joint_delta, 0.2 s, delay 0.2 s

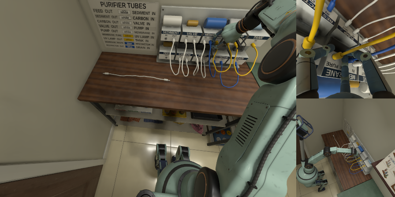R joints 19 32 58 -150 -61 47, 674 -124 193, 46 25 -85, -28 95 13, 19, tips 0 -39 145, 8 4 146, -4 0 145. Torso joints 173. Base. Head 6 60. Camera 44 216 566, 49 5 -87, 10 -100 0

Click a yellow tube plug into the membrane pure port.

R504483514502494495499t500506504i495498498m497515502 B500500500 E500500
